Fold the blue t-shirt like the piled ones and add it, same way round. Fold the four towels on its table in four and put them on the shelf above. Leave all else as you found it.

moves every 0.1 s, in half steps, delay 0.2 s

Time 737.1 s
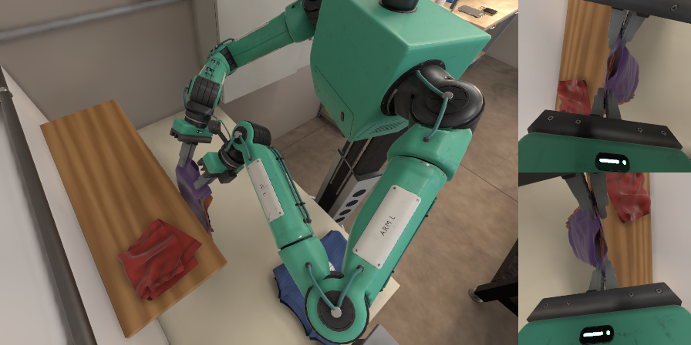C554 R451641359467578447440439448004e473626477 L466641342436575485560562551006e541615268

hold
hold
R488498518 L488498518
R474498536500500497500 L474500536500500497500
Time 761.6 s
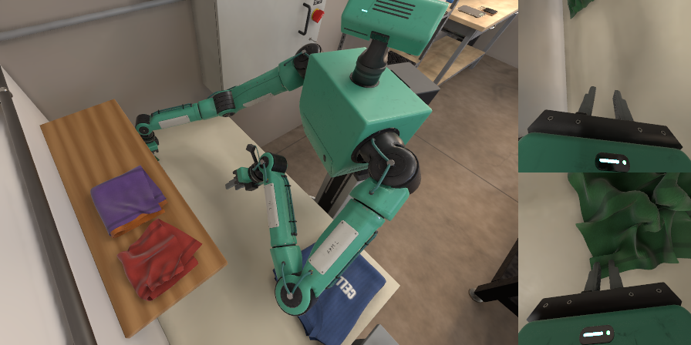C554 R376744445488599490437500577015e473672471 L484692374437577507575558532034e536673282

R533506508505500494500
R541506510505500494500
R549508509505500494500
R555508507505500494500
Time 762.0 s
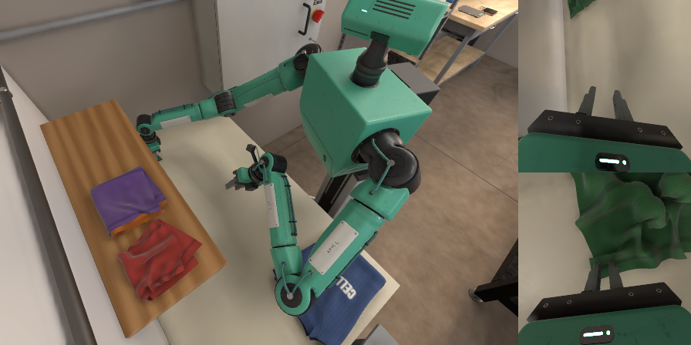C554 R381744447492599494437500577015e476676474 L484692374437577507575558532034e536673282

R561508503505500494500
R563508502504502492500
R567508501506500491500
R567508501505500494500
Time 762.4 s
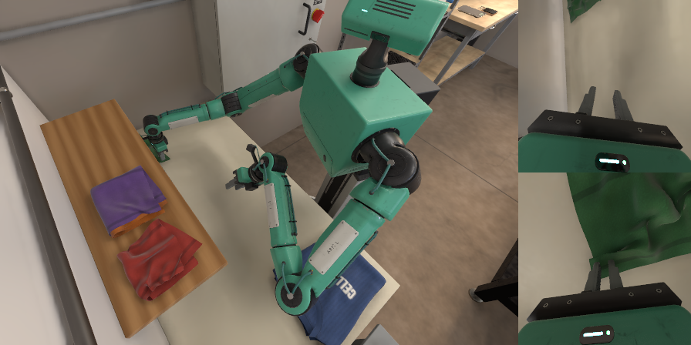C554 R391744447495600497437499578015e483682482 L484692374437577507575558532034e536673282

R563508499504500495500
R558506498
R548506498
R538506497
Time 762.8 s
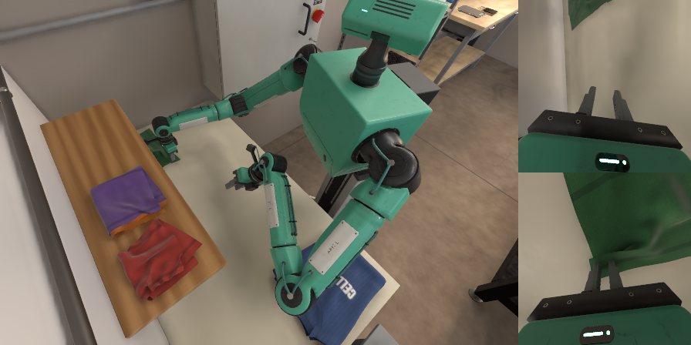C554 R404744447499600499437500578015e490687488 L484692374437577507575559532034e536673282

R523506498
hold
hold
hold
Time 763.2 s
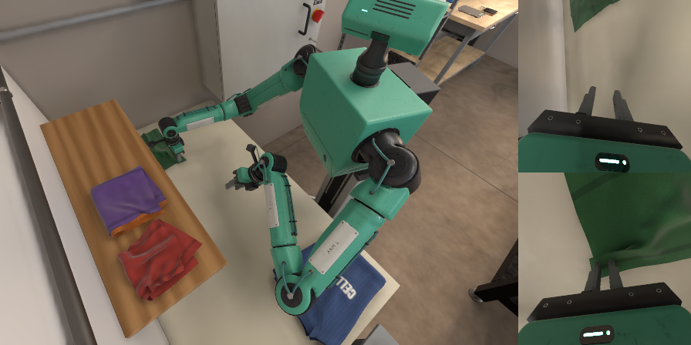C554 R409744447499600500437500578015e493689490 L484692374437577507575558532034e536673282

R512506499
R520506498
R534504495
R546504492
R556504489
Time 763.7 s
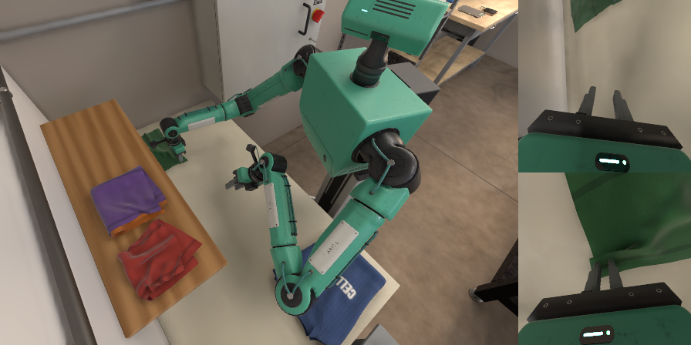C554 R412744446499600500437500578015e495690492 L484692374437577507575558532034e536673282

R565504488
R569504487500500497500
R571504486
R567506486
